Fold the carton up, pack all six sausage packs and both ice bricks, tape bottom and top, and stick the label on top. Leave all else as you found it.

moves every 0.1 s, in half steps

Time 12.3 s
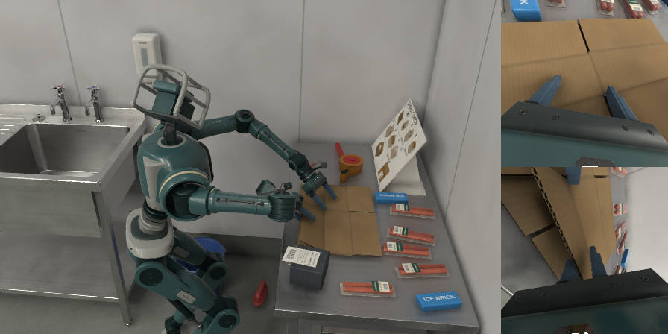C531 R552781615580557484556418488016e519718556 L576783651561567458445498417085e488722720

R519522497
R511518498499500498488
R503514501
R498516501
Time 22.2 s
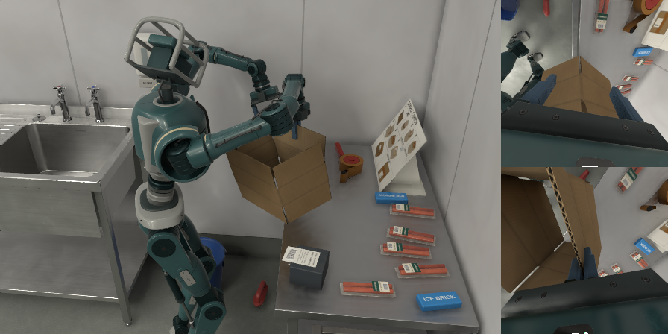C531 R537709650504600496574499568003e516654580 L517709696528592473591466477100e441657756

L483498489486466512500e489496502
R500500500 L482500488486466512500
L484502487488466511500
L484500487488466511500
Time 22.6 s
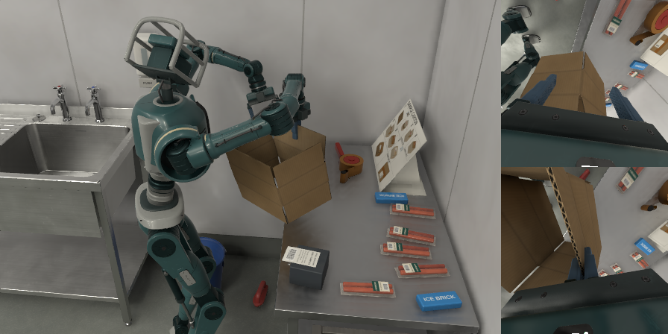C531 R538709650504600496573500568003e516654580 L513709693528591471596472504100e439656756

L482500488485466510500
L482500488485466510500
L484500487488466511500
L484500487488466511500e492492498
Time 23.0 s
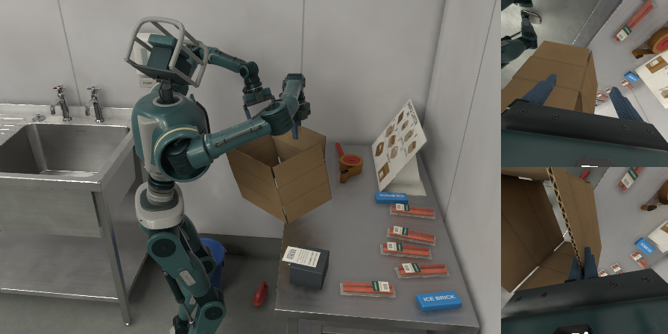C531 R538709650504600496573500568003e516654580 L509709691529590469593481532100e437657757

L484500487486466512500
L483500489486466512500
L483500489488466511500
L485500488488468511500
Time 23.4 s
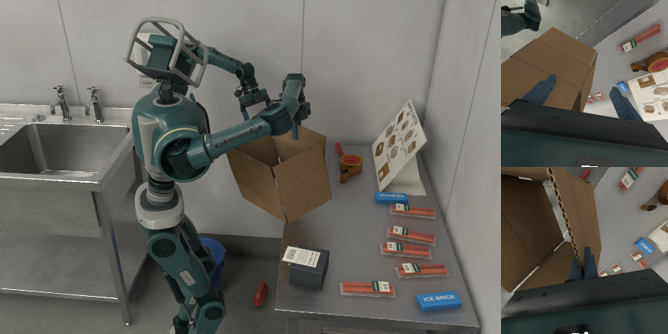C531 R538709650504600496573500568003e516654580 L506709688530590467583492556100e435656757

L486500490489474509500
L490500492492480506500
L495500496495490503500
L499500498498496501500
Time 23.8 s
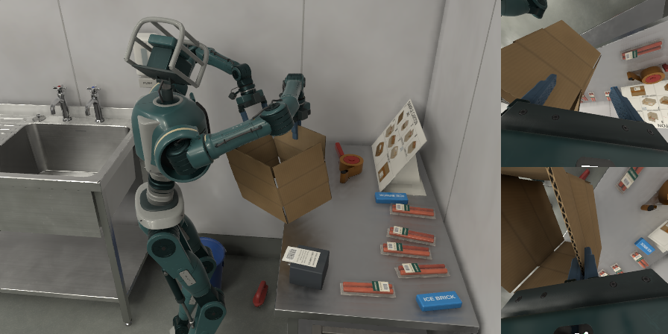C531 R538709650504600496573500568003e516654580 L504709686531589466574500568100e434656757

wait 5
R499498498
hold
hold
hold
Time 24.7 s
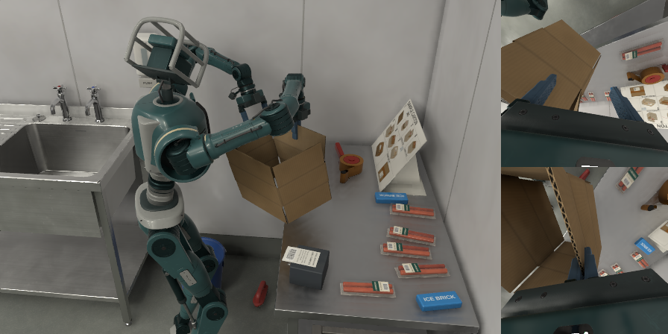C531 R537709650504600496573500568003e516654580 L504709686531589467573500568100e434656757

B503498498
B510492493
B520484487
B530476481
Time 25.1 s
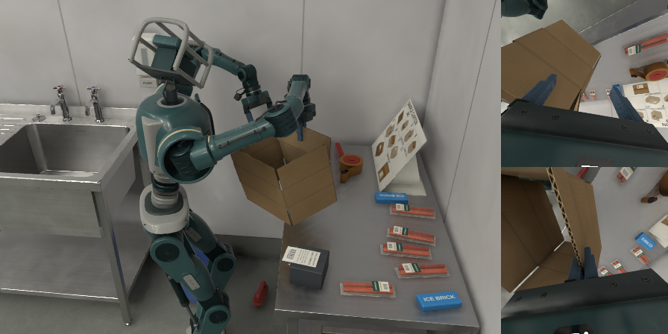C531 R542708646504600495575500566003e519654576 L509709683531589466575500567100e441656755

B536470476
B539468474
B537470475
L498500501 B533474478
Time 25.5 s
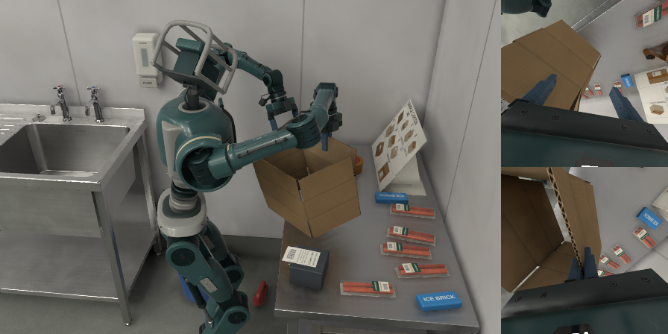C531 R564709625503600495580500560003e533654559 L534709664527589464580500560100e468656743

R497498502 B525480483
B515488490
hold
hold
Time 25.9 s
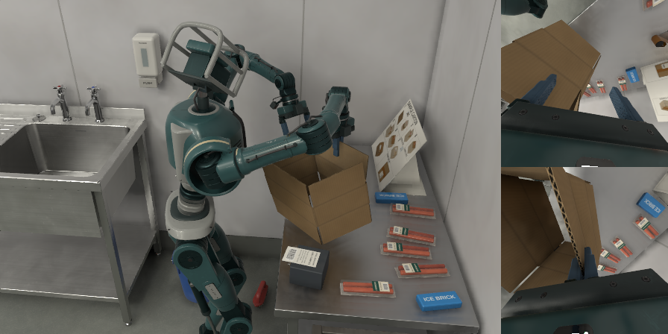C531 R570709618503600495581500558003e540654551 L542709658526589463581500558100e481656737

hold
hold
hold
hold
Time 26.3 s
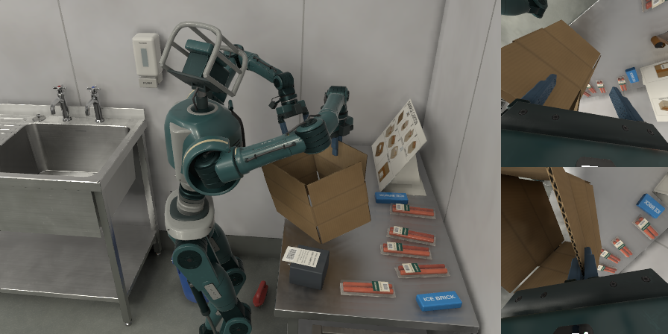C531 R570709618503600495581500558003e539654552 L541709658527589463581500558100e480656738

hold
R503522505
R511546509
R524552518 L502508496
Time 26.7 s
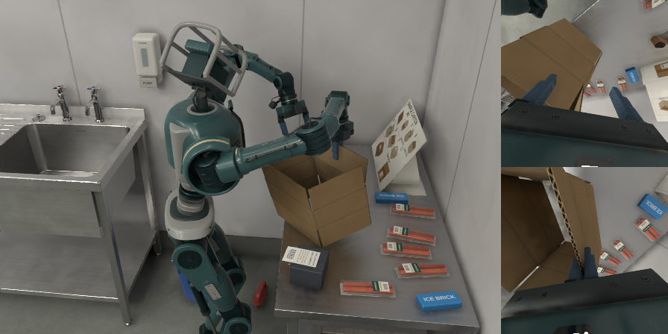C531 R571715620503600495581500558003e540656553 L541709658527589463581500558100e480656738

R537542526 L504516492
R543536532 L507526488
R547538534 L509532484
R547542534 L511534483
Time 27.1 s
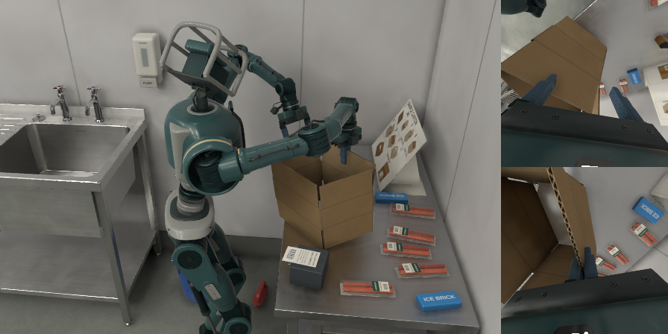C531 R581723626502600495581501558003e542663562 L543715656526589463581500558100e484656736

R544542531 L511534483
R537538526 L508528487
R529532522 L506520491
R518520512 L501510494
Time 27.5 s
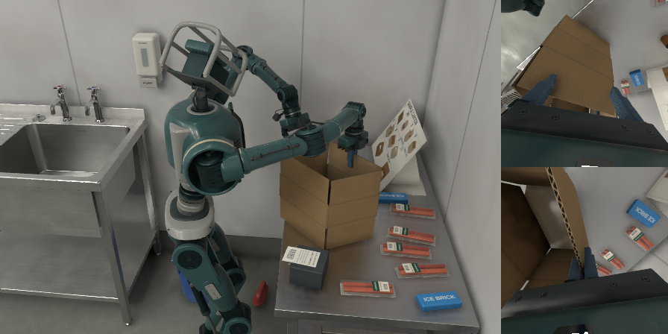C531 R588729632502600495581501558003e541670574 L545720653527589463581500558100e489656734

L501504497
hold
hold
R503510501 L513498484
R503508501 L526494466e538476467
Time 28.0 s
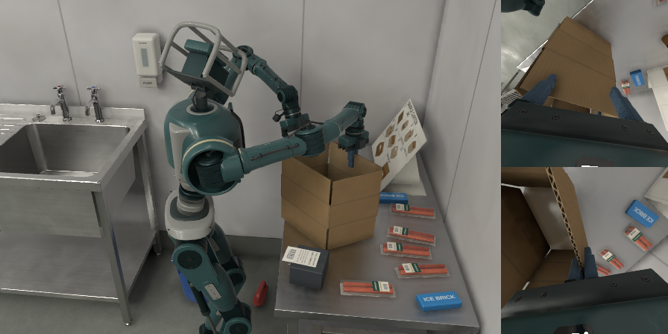C531 R588729632503600495581501558003e541670575 L545720652527589463581500558100e491656733

R503506501 L534494453e549472458
L537494451e549478455
L535498455e546486457
L532502457e541490463
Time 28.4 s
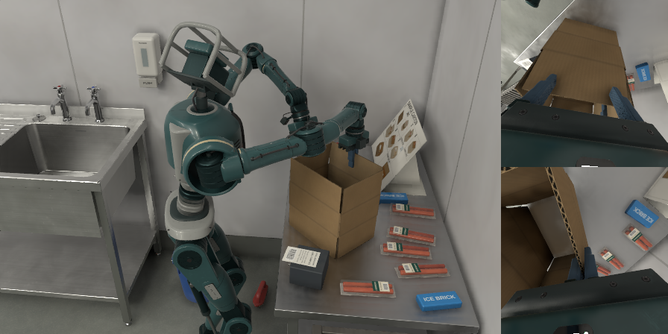C531 R588729632503600495581501558003e541670575 L552719643527589463581500558100e501651724

L528508460e539494465
L528516462e538500463
L528522462
L526524466
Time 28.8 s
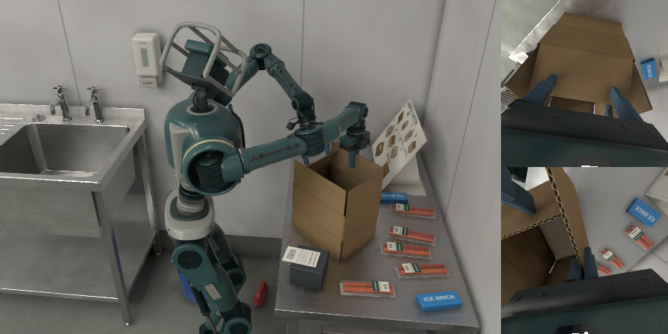C531 R589729631501600494581502558004e541671576 L558722635527589464580499559100e508650717

L518520476
hold
hold
hold
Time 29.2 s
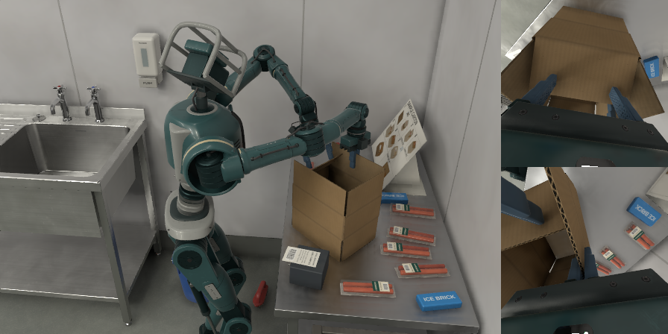C531 R589729630501600494581502558003e541671576 L559723632528589464580499560100e511650714

R496508512500500500500
R497508514496500505500
R500508514494502509500
R501508512494502509500
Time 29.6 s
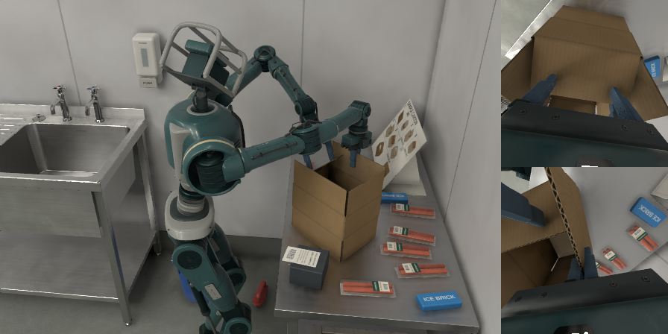C531 R590729631496599490581509558003e539673582 L560724632527589464580499559100e511651714

R497508509496502505500
hold
hold
R497504507502500499500
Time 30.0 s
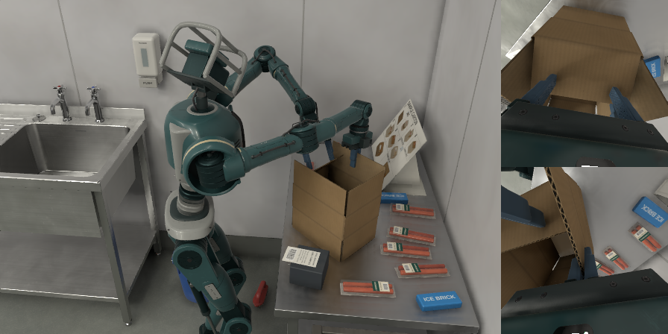C531 R590729631495599489581510558003e537674587 L560724632527589464581499559100e511651714

R494500506502500496500
hold
R496500505502502499500
hold
hold
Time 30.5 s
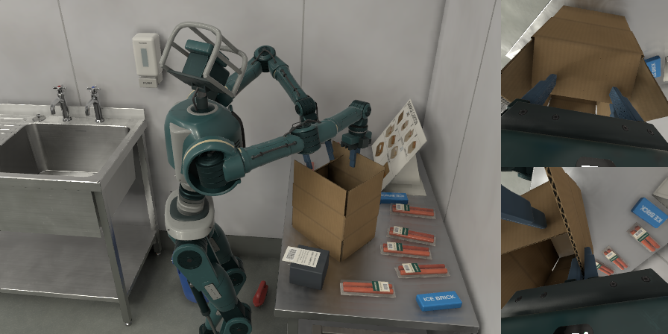C531 R589729632496599490581509558003e538673584 L560724632527589464581500559100e511651714

R498498504500502500513
R498496504502502499527
R501486502504500492500
R503470498508500487523
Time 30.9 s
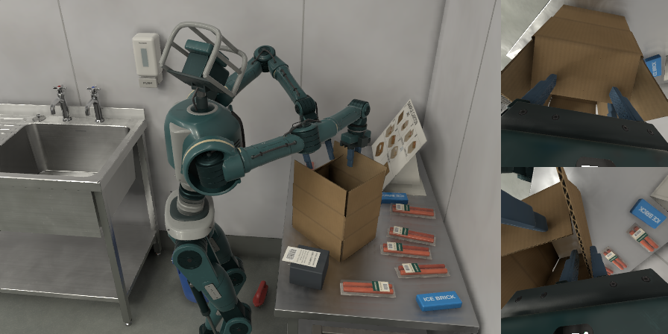C531 R589728632498600491581507558026e539672582 L560724632527589463581499559100e511651714

R507432488
R512400475503500498500
R517402446504500502500
R517428414509500506520
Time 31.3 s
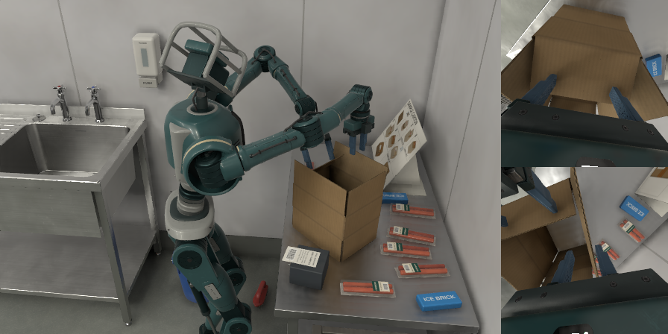C531 R591710627502600495581501558040e539662574 L560724632528589463581499558100e511651714

R516464391514500510500
R512494381517500511500
R510506378518500512500e502506376
R510508378518500512500
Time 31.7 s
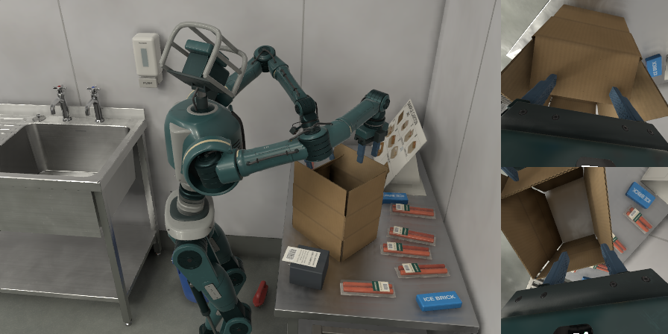C531 R594706602495600507581500558060e541660548 L560724631527589463581499558100e511651714

R510512378518500512500
R507524385518500512500 L498504501501500502490
R503558418514500510500 L494506502506500506500
R496588462509500506500 L489508502508500509486
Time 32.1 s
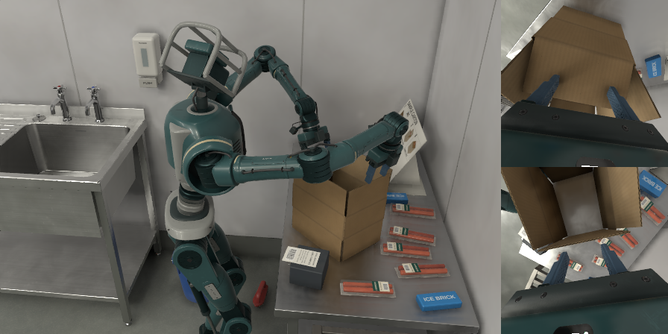C531 R595712579487597520581499558060e539667529 L559724631526590465581499558090e512651713

R482564509 L491510501511500509500
R467516541 L490510499513500508489
R462490552 L488510496513500508500
R464492550 L491510497511500509489
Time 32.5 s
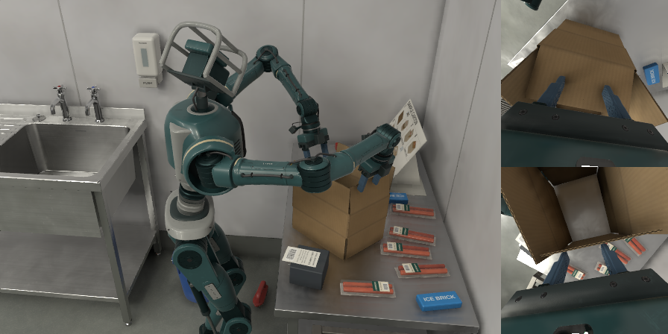C531 R589720584486597521581499558060e538670527 L557725631520594472581500559070e514649709

R465502552501500502500e501490509 L491512497511500509500
R463514553 L493514497512500507500
R465530552 L494512499508500504500
R469540544 L497508499
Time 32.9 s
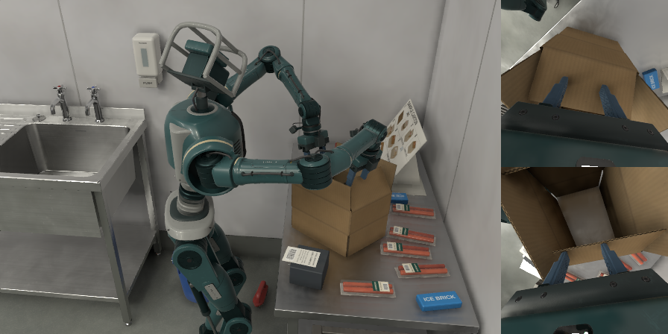C531 R582722595486597521581500558060e539669528 L556727630515596478581500558060e516649705

R481528529
R492510513
hold
hold
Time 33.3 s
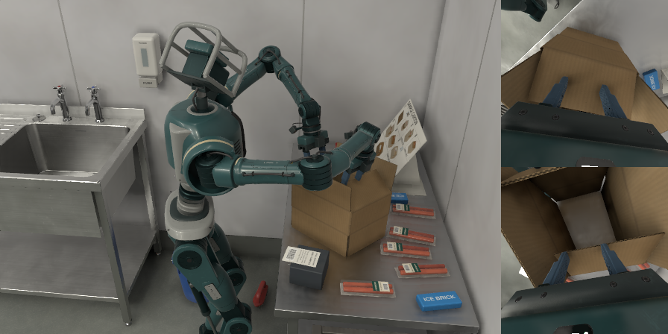C531 R579726599485597521581500559060e540671529 L556727630515596478581500558060e516649705

R501530504 L513526487e518504476
R499554510 L524546472
R501562509 L526556473
R504554507 L519554482
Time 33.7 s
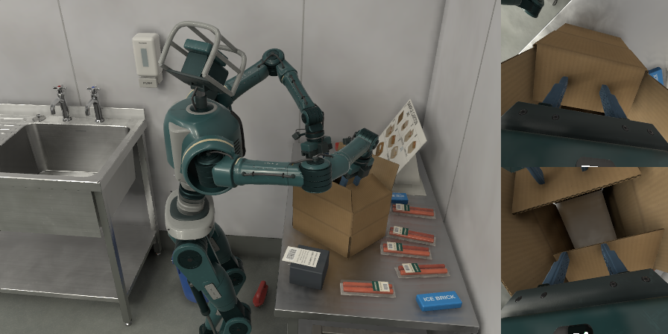C531 R579733600485597521581500558061e540674530 L559732626516596479581499559061e520651700

R504546507 L512552489
R507548507499500498500 L507558493501502504500
R511560505495500496500 L507570496507504510500
R516576499492502491500 L506586498513504516500
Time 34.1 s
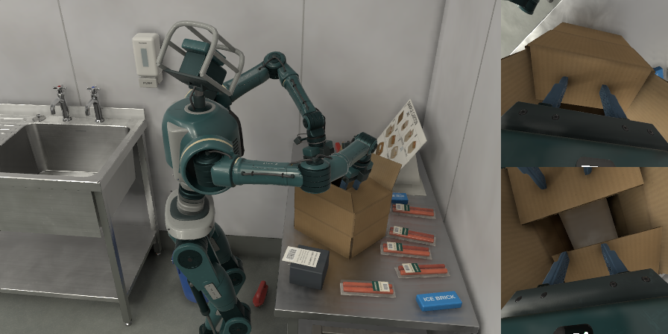C531 R579736601486597518581501559061e541675533 L561735626517597481580498559061e523653697

R522592490487502487500 L502602503517504518500e531544456
R513508498504500507500 L513508498498500501500e497500507
R513508498510500508500 Le492498517
hold
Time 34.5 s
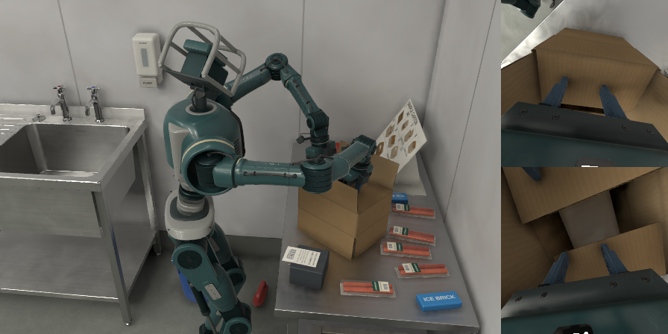C531 R580740600485598515581504559060e541676534 L563736626515597483580499560060e523654696

R501478504
hold
hold
L502508503
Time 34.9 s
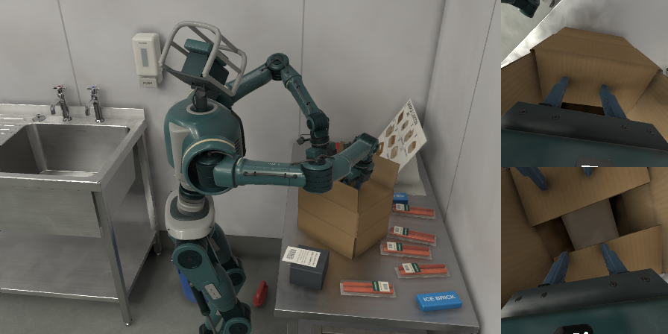C531 R580737600485597518581502559061e541675533 L563736625515597482580498559060e523653696

R502508499 L502516503
R501512497 L502524503
R501514494 L503526505
R501512494 L504524507
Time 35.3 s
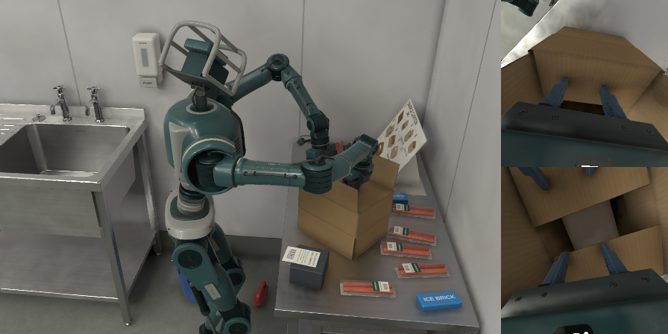C531 R580739600485597518581501559060e541676533 L563737625515597482580498560060e524655696

R501508494 L504520507
R499506496 L506512508
R498504494
R497506495 L506508508
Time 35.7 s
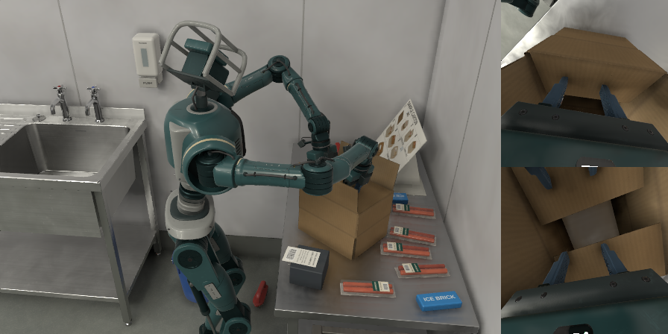C531 R580739599486597518581501559060e541676532 L564739626515597481580499559061e524656697

R497504495 L507508510
R497504495 L507508510
R498504497 L506508508
R498506497 L504508507
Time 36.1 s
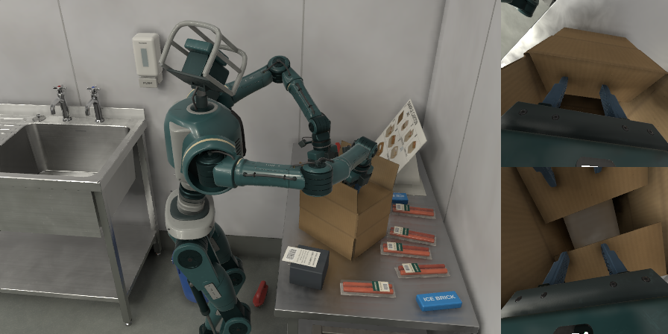C531 R579740599486597518581501559060e541676531 L564739627514597481581500559061e524656697

L504508507
hold
hold
R494510499503500501500 L497508507498502497500
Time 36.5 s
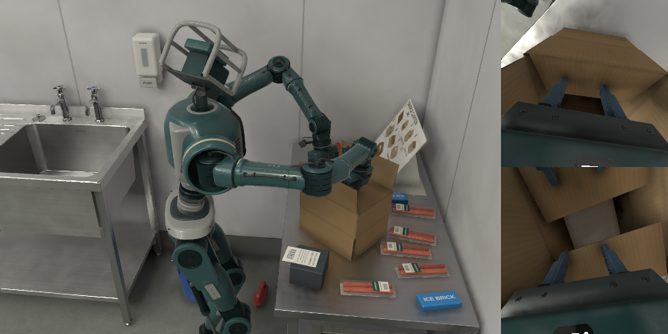C531 R579740599486597518581501559061e541676530 L565740627514597481581500559061e524657697

R487518502507502500500 L491508508495504496500
R479524504503502498500 L483514511500504500500
R474526505495500496500 L480518513507502503500
R473530503491500494500 L476522514511500505500
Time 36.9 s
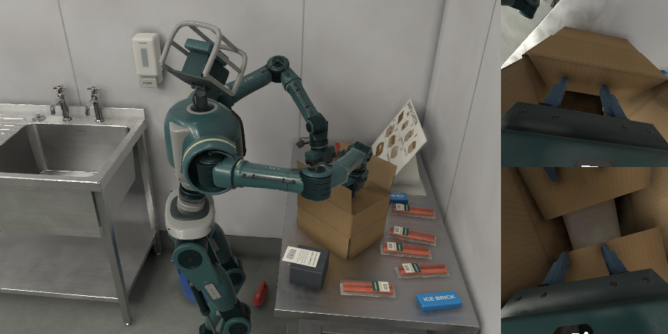C531 R576743599487597520581499558060e540678528 L562741628515597479582500558060e523657700

R474534501491500494500 L472524516512500507500
R481536493490500492500 L474528515513500508500
R489538488487500492500 L477532516514500510500
R501538480486502490500 L481536518517500511500e512504475
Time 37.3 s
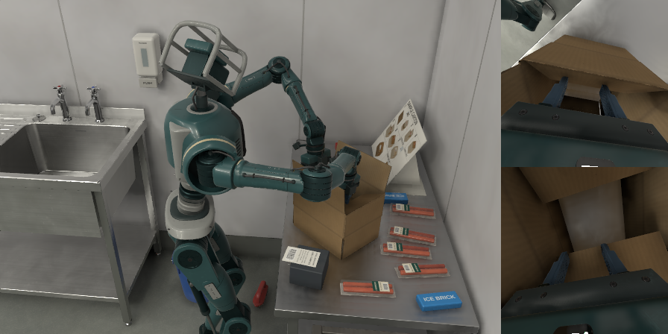C531 R571751598493599511581499558060e540679528 L557746630509599487581500558060e524657697

R511534473485500488500 L483536518517502511500e513504472
R518526469485500488500 L485534517517502511500
R521520470486500490500 L486532519517500511500
R519514475490500492500 L489524519513500508500
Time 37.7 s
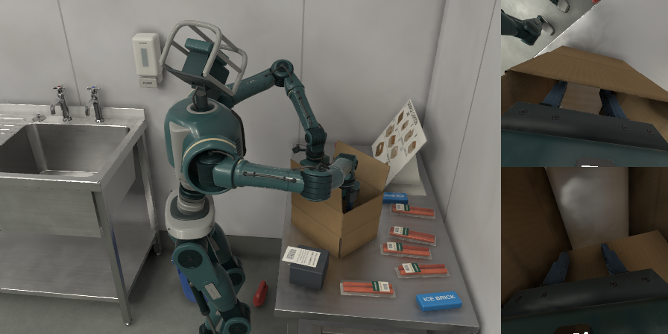C531 R574757592501600501581499558060e540679528 L554752633501600498581500558060e527659692

R516510480491500494500 L489518517509500506500
R511504488 L493510512
R506502494 L496506508504500502500
hold
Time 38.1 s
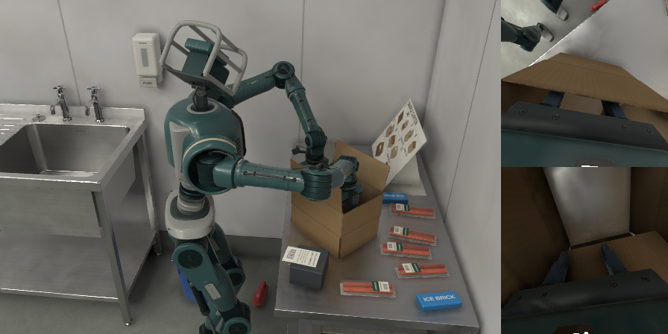C531 R576758589503600497581499558060e540679528 L553754635499600502581500558060e527660691

hold
L499500503
hold
R499496503 L502492499
R491468518504500502500 L513454487495502496500
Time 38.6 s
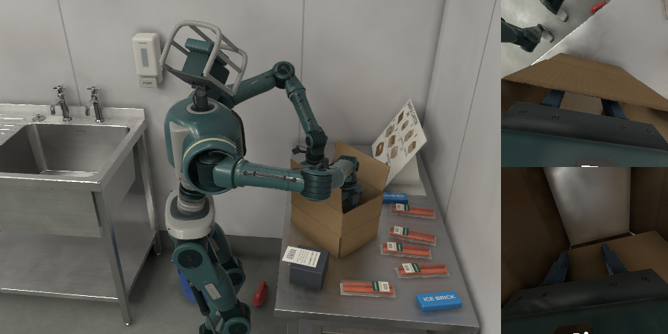C531 R576757590503600498581499558060e540679528 L553753635499600502581500558060e527660691

R483434533509500506500 L526412473487500492500
R491414530510500508500 L521390481485500488500e471450529
R503410519510500508500 L513384494485502488500e462444537
R513408508510500508500 L507386500490514492500e463452534
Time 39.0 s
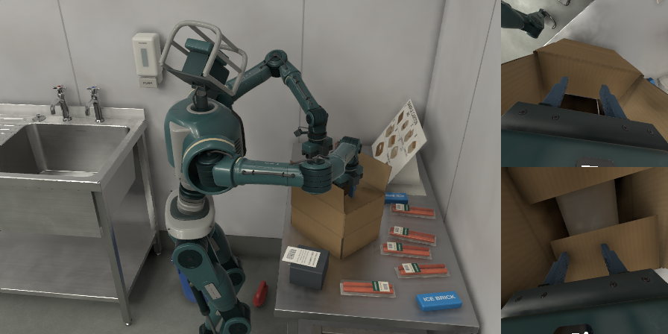C531 R574742595498600504581499558060e539673528 L557733631506600493582499557060e522650697

R517408503510496508500 L506394501498530497500e474468519
R512406499506484501500 L519410504503550501500e490486507
R502406499501468494500 L539428508504566499500e502502496
R488416496497450488500 L559458513504574499500e516518487
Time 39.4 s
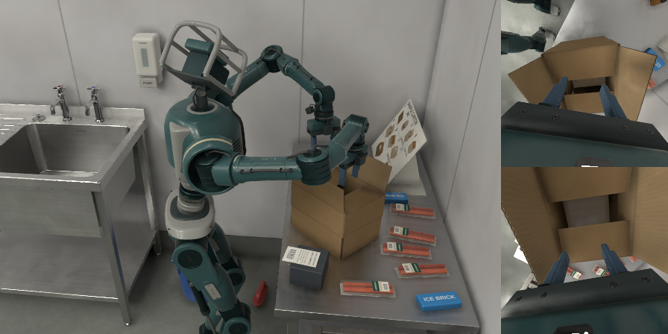C531 R576719595497600508571496571060e538665527 L562711633504600491598498520060e519646699

R475432495496436483500 L574482518504574499500e525530476
R456454491495430482500 L583494520503574498500e529534468
R440474489495428482500 L585500520503576498500e531536460
R430488489495428482500 L585500520505576497500e532534450
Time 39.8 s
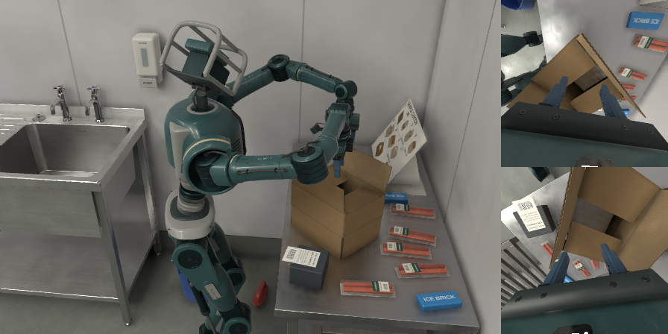C531 R566710593508599506525492597060e534660522 L580709637499600493594498465060e525653693

R427496488495428482500 L584504518505576497500e529534440
R427500488496428483500 L582516515505574497500e529538428
R430502492496430483500 L577534507505570497500
R430512496496430483500e479502468 L559566495503550498500
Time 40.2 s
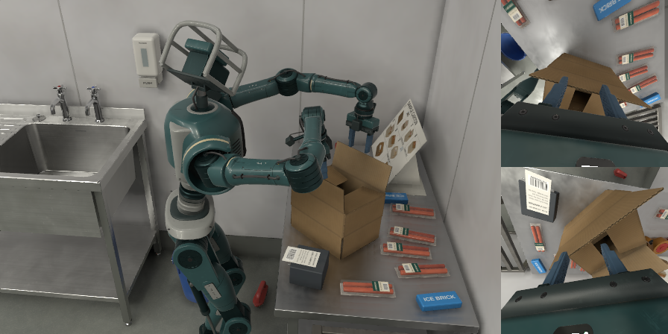C531 R551710591517598510471495596060e529660513 L596713639497600497564499423061e531662678

R436530502494432484500 L538588482501528497500
R451562513497450488500 L521578481501512497500
R471582524498472494500 L508540487
R500550529499488498500 L485506481
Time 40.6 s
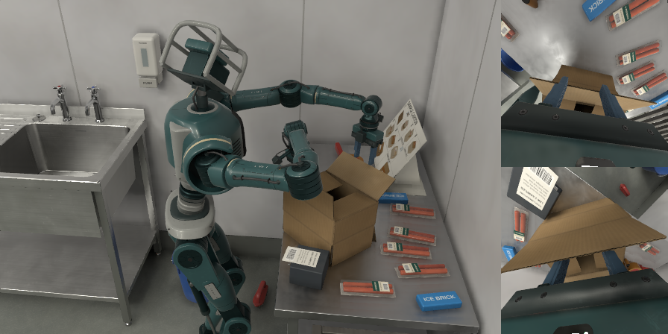C531 R541723595521597514442500582060e529664511 L600723638497600498558500418060e533670669

R525508531 L463492467
R538490528 L453490459
R537492523 L451496456497500502500e494476523
R540498524503500498500 L450510454491500508500
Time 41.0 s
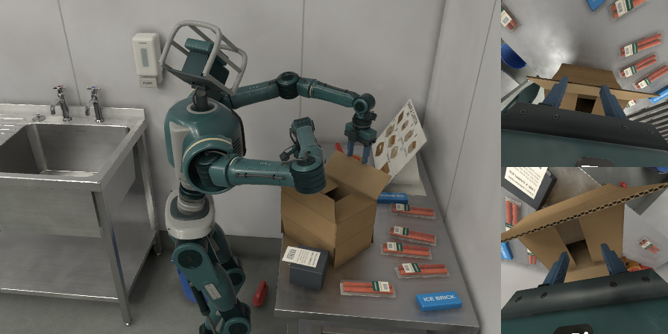C531 R549722601521597514442500581060e533665517 L591719632498600498558500419061e532665676

R543506529504500495500 L447520453487500516500
R547518531506500494500e514506524 L444536448483502521500
R549528530506500494500 L441554443481502525500
R544540526504500492500 L439574444481504529500
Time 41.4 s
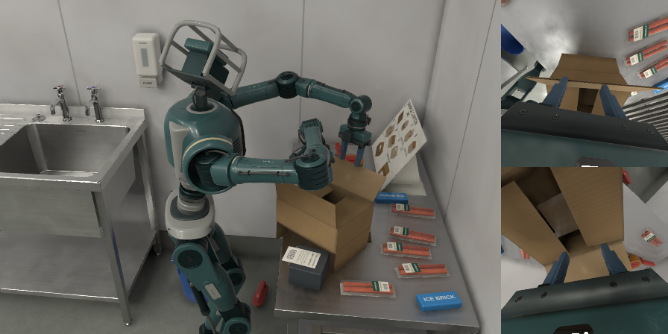C531 R558726608525595517442501581060e536666523 L583721627487598488560498420061e532665679

R539548522506500491500 L441586443481506529500
R529546514506500494500 L463572459484504520500
R517540511 L478554478489500512500
R507536507502500499500 L486544486493500507500
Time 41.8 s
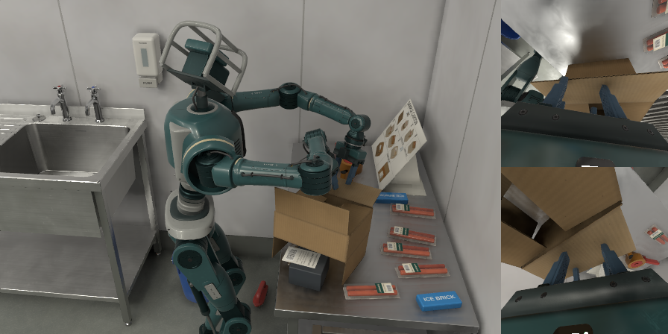C531 R563735611528594520442500581060e539672526 L577734620474595481558500418060e533676678

R506532501502500499500 L491538489e502516496
R503520501 L494526492
hold
hold
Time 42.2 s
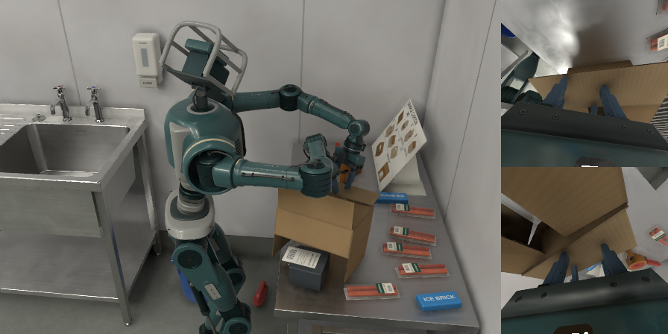C531 R564739611529594520442500581060e539675527 L576738619473594480558499418060e533678678

hold
R497480492 L496502498
R494458487 L497496499
R488432482 L497488499
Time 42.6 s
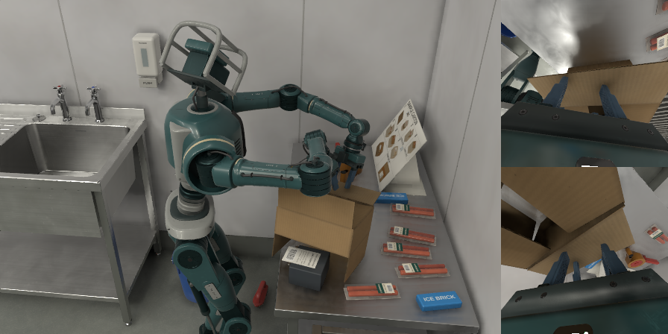C531 R563733610528594520442500581060e538672525 L576737619473594480558499418060e533677678

R484414477 L497482499
R483406475 L499476498
R484408472500504500500 L499468498
R483420468500518507500e478454481 L498460497
